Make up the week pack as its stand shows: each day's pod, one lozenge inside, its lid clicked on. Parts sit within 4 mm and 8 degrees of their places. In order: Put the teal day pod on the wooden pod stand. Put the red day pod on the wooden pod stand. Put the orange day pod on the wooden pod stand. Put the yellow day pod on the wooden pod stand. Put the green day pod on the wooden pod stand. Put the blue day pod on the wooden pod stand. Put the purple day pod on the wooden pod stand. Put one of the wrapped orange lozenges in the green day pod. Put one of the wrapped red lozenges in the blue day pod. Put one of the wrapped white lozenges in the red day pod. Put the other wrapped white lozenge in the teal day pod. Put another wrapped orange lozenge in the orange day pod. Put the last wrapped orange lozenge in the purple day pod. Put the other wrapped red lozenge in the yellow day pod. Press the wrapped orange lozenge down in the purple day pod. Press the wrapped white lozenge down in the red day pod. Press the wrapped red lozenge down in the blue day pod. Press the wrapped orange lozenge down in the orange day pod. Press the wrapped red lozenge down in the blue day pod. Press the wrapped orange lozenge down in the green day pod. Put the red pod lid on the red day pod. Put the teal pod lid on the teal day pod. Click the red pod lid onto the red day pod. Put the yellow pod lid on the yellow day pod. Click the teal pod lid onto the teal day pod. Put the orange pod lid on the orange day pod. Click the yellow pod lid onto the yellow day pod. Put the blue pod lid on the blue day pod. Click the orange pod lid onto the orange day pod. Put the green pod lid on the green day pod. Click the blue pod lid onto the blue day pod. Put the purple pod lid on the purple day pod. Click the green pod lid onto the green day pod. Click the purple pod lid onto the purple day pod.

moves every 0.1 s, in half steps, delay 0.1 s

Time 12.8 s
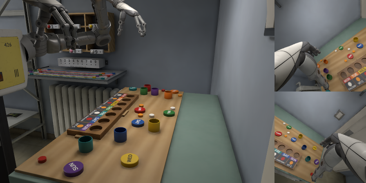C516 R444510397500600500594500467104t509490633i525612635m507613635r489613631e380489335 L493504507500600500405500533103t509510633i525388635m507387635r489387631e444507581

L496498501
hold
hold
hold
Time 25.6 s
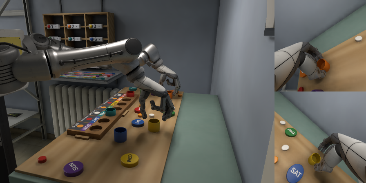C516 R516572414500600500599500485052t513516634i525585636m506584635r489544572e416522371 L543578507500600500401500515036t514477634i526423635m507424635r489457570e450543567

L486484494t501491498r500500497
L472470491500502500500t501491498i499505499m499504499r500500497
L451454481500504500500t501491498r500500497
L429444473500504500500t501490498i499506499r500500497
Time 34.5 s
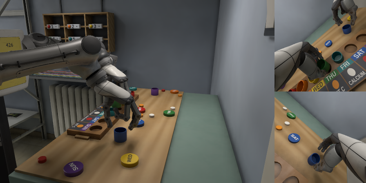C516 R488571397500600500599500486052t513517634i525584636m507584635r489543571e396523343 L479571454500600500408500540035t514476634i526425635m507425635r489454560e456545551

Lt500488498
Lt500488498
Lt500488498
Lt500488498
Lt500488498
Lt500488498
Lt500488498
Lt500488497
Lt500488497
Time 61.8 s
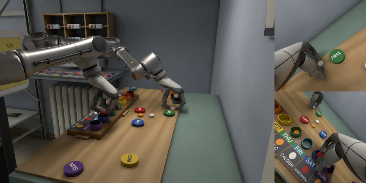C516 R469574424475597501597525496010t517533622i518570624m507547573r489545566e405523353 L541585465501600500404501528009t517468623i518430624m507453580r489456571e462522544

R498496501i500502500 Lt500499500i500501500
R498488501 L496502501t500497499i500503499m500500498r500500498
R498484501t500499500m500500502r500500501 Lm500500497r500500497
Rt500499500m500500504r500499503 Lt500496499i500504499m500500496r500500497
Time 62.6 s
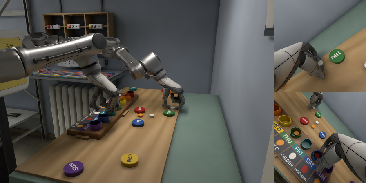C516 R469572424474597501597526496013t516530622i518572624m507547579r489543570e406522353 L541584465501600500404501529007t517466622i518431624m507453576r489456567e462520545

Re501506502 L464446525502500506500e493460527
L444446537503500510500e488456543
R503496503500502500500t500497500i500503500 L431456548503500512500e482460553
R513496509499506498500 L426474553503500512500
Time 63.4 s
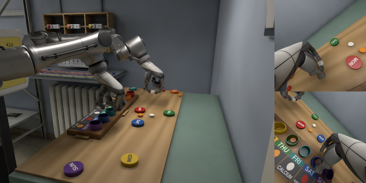C516 R479571428479598502596521483018t516527622i518575624m507547580r489543571e413520363 L515570484488599503405488528007t517466622i518431624m507453574r489455566e452507570

R582498536494534485500 L421500557505500515500e467476549
R582498536495536485500 L421500557505500515500
R582498536495536483500 L429498550504500513500
R582500536493534483500 L442498538503500510500
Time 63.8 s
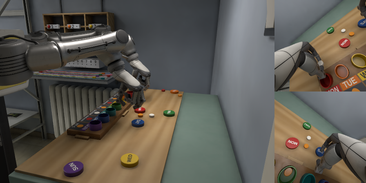C516 R497571436489599503590511457018t516527622i518575624m507547580r489543571e422518383 L498571496479598506406479528007t517466622i518431624m507453574r489455566e443503582

R577514534494532485500 L462500526504500507500
R565534529495528485500 L481506512
R545542520497520488500 L490508503
R523536508498512492500
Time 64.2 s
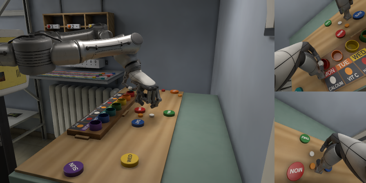C516 R514576443498600500578502438018t516527622i518575624m507547580r489543571e426519405 L491572502476597507407475527007t517466622i518431624m507453574r489455566e440502585

R507522502
R498510499
hold
R498498499
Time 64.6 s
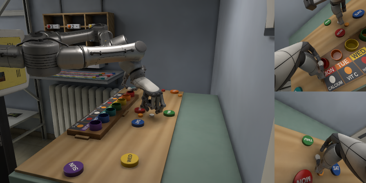C516 R516581444500600499576499435018t516527622i518575624m507547580r489543571e426520407 L491572501475597508407474527007t517466622i518431624m507453574r489455566e440502585

hold
hold
R496510499 L499504498
R493522498t500502500i500498500 L499510496t500498500i500503499
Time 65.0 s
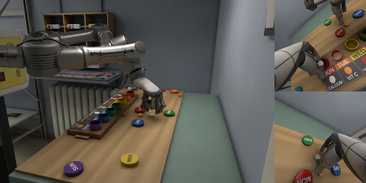C516 R516581444501600499576499435018t516527622i518575624m507547580r489543571e426521408 L491572502475597507407474527007t517466622i518431624m507453574r489455566e441502585

R495524497t501505500i500495500 L499508496t500499500i500501500
R498516499i500495500 L498502499t500501500i500499500
R496508499t501505500i501495500
Rt501505500i501495500 Lt500501500i500499500
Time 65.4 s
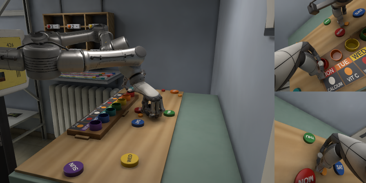C516 R516585444501600499576499435012t517531622i518571624m507547580r489543571e426523408 L491574501475597508407474527009t517467623i518431624m507453574r489455566e441503584

R496504499t501505500 Lt500501500i500499500
Rt501505500i501494500 Lt500503500i500497500
Rt500501499i500498499 L498490499i500496500
Rt500502499i500497499m500500497r500500498 L500482500t500501500i500497500
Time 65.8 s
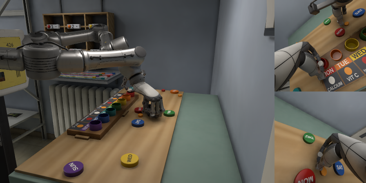C516 R516585444501600499576499435007t517535623i518570624m507547580r489543571e426523408 L491574501475597508407474527011t516469623i518429624m507453574r489455566e441503585

Rt500503499i500496499r500500497 L513484502499500498500t499504500i499496500m500500502r500500502
R494502502m500500496r500500497 L528490504499498496500i499498500m500500504r500501503
R494488502m500500497r500500497 L555494509498496494500m500500504r500501504
R492472500m500500497r500501497 L580496516497496490500m500500503
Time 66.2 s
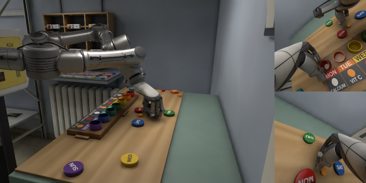C516 R516585444501600499576499435007t517536622i518570624m507547576r489543568e426523408 L496571502477597507407476526017t516473623i517425624m507453577r489456568e442503584

R484454496501494502500 L593496518497494488500m500500502r500500502e517508480
R472442496502488506500 L599498519499494488500
R453444489503480510500e493484440 L599496519498494486500
R436454488505472511500 L599496519497494484500m500500501
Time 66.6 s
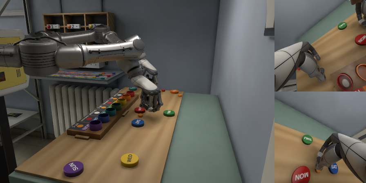C516 R512576444498600500580501440007t517535622i518570624m507547574r489544566e425518398 L518571506483599504404483523018t516473623i517425624m507453580r489456571e446505579

R425472487506468513500 L602496520497494484500
R422488490506466515500 L602498520498494486500
R422496490505464517500 L602502520498494486500e531522451
R421498488505464517500 L599508519498494486500
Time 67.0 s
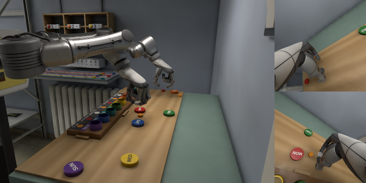C516 R496571441489599502592511461007t517535622i518570624m507547574r489544566e421518380 L541571511492600501402492519018t516473623i517425624m507453580r489456571e451509571

R419498488506464515500 L586522516498494486500
R422500490506466515500e477520450 L564540512499494488500
R433498493506472515500e480520462 L538538508
R448498494503476512500e483520472 L516528504
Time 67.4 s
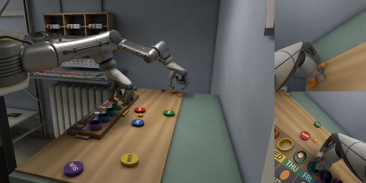C516 R479571439479598502597521487007t517535622i518570624m507547574r489544566e415521368 L558578514499600500401499515018t516473623i517425624m507453580r489456571e456516562

R467502495502486508500e492514488 L502514501501500496500
R482508497501494504500
R493506498
R498502499501500502500
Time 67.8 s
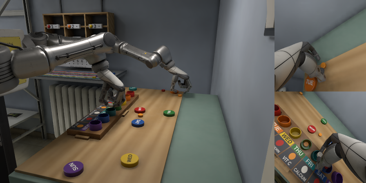C516 R473572439475597501597525496007t517535622i518570624m507547574r489544566e414522366 L560581515501600500401501515018t516473623i517425624m507453580r489456571e456518562

hold
hold
R498502499 L497508497
R498508499t500502500 L494520495t500497500i500502500
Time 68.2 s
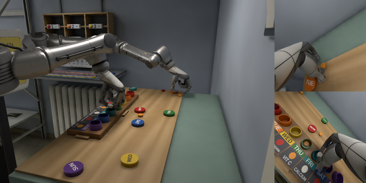C516 R473572439474597501596526496007t517535622i518570624m507547574r489544566e414523366 L560581515501600500401501515018t516473623i517425624m507453580r489456571e456518562

R498508499t500501500i500499500 L495522497t501494500i501505500
Rt500499500i500501500 L498518499i501505500
L498510499t501494500i501505500
Ri500502500 Lt501494500i500505500
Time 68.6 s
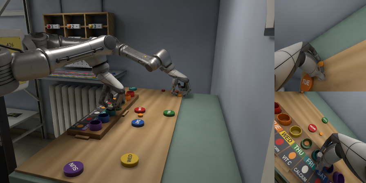C516 R473574439474597501596526496008t517534623i518570624m507547574r489544566e414523366 L560585514501600500401501515011t516469622i518429624m507453580r489456571e456520561

Rt500499500 Li500505500
Rt500497500i500503500 Lt500499499i500501499
R498492499i499504500 Lt500496498i500503498m500500498r500500499
R499482498t500499499i499503500 Lm500500497r500500497
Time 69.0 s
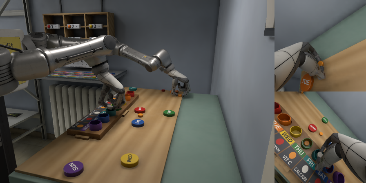C516 R473574439474597501596526496011t517532623i518572624m507547574r489544566e414523366 L560585514501600500401501515009t517468622i518432624m507453580r489456571e456520561

R501474489501500496500t499495500i499504500m500500502r500500501 Lm500500496
R503468476500502492500i500501500m500500504r500499503 L495498497t500496500m500500497r500500497
R510448457499504488500m500500504r500499504 L495486497m500500497r500499497
R517430439499506482500i500499500m500500503r500499504 L493470496t500497500
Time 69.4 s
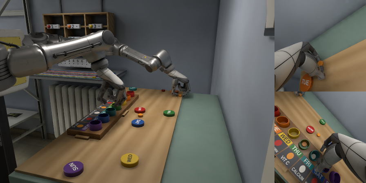C516 R474568435478598501597522495018t516528622i517576624m507547577r489544568e412518362 L560586514501600500401501515007t517466622i518432623m507453576r489456567e456520561

R518430426500506477500m500500502 L479452492501500502500
R519442423497506476500 L461444487501502504500e493464512
R516464435496504480500 L439444476502504506500
R512484455498504486500 L420452469500504508500
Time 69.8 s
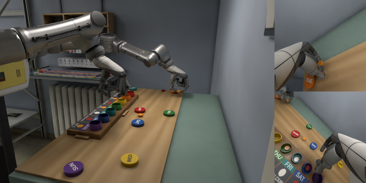C516 R480554420494600500599506490018t516527622i517575624m507547579r489543571e404513352 L554576512499600501401499516007t517466622i518432623m507453575r489455566e454513566

R505498476500502492500 L408470464501504510500
R501502489 L404488464503506512500
R499502496499500498500 L403496462504506513500
L405498461502506514500
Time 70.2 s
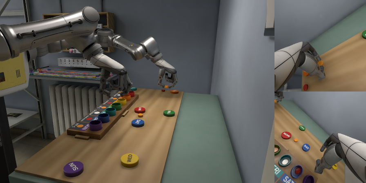C516 R482554415500600500599500489018t516527622i517575624m507547580r489543571e402513349 L534571504493600502402493519007t517466622i518432623m507453574r489455566e450508573

R498500499 L403498462501506512500e494486508
L403498462501506512500e495486506
L403498462501506512500e498488501
L403498460501506512500
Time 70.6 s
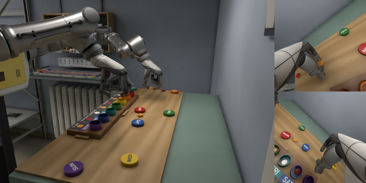C516 R482554415500600500599500489018t516527622i517575624m507547580r489543571e402513349 L514571496485599504404485523007t517466622i518432623m507453574r489455566e448505576

L403498460503504512500
L408500463503504512500
L422500469501504510500
L438500474500504508500
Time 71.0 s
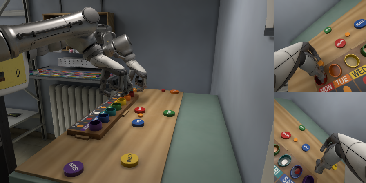C516 R482554415500600500599500489018t516527622i517575624m507547580r489543571e402513349 L494571489479597506406478526007t517466622i518432623m507453574r489455566e448504576

L462502484502504506500
L483506492501502504500
L493506496
hold
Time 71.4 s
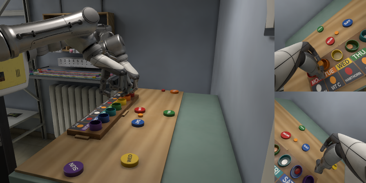C516 R482554415500600500599500489018t516527622i517575624m507547580r489543571e402513349 L487572486476597507407475528007t517466622i518432623m507453574r489455566e448504575

hold
hold
L498504501
L499510502t499498499i500502499m500500499
L496508501t500499500i500501500m500500499
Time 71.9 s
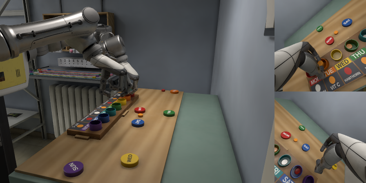C516 R482554415500600500599500489018t516527622i517575624m507547580r489543571e402513349 L487573486475597507407474528007t517466622i518432623m507453574r489455566e448505575

Lt500501500i500499500m500500501
Lm500500501
Lt500501500i500499500
Lt500501500i500499500
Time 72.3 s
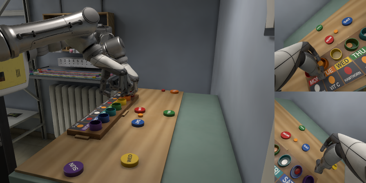C516 R482554415500600500599500489018t516527622i517575624m507547580r489543571e402513349 L487574486475597507407474528009t517468622i518431623m507453575r489455566e448505575

Lt500502500i500498500
hold
hold
Lt500501500
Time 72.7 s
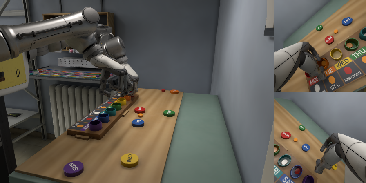C516 R482554415500600500599500489018t516527622i517575624m507547580r489543571e402513349 L487574486475597507407474528012t516469622i518429623m507453575r489455566e448505575

hold
hold
R498498501
R502498506500504500500
